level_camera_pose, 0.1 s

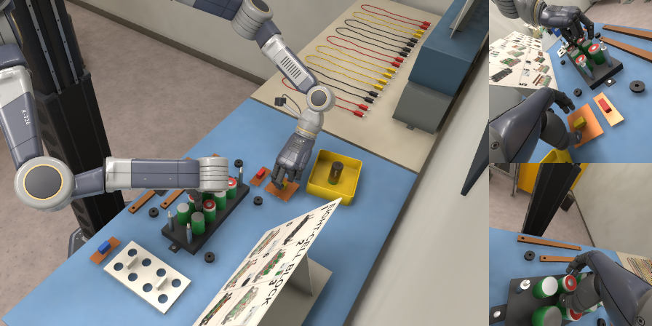R -85 816 636, 1 100 1, -35 0 94, 42, tips 15 18 125, 23 75 125, 6 76 126, -10 41 64, -21 39 58. L 154 837 733, 0 100 -1, 56 1 83, 42, tips 15 -18 124, 24 -75 126, 6 -76 125, -10 -40 66, -21 -40 59. Base. Camera 889, 4 73 68, 100 -5 0
R479704409501600501465500594042t500500500i500500500m500500500r500500500l500500500 L538709433500600499556501583042t500500500i500500500m500500500r500500500l500500500 B500500500

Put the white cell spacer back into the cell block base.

Rr500500502l500501502 L538709433500600499556501583043
